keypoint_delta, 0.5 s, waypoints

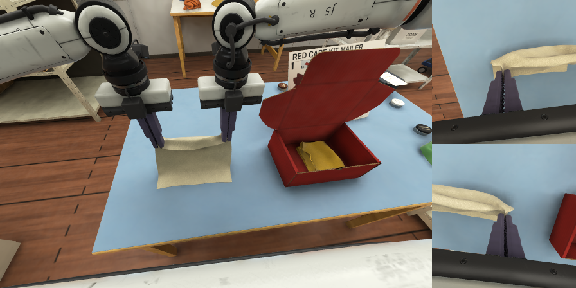R 29 331 290, 0 100 -1, 99 0 14, 2. L -156 330 268, 0 100 0, 99 0 14, 3. Base. Head -6 52. Camera 486, 0 78 62, 100 0 0

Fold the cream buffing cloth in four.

R494517542505499501496499500 L495516542504501501495501500 B500500500
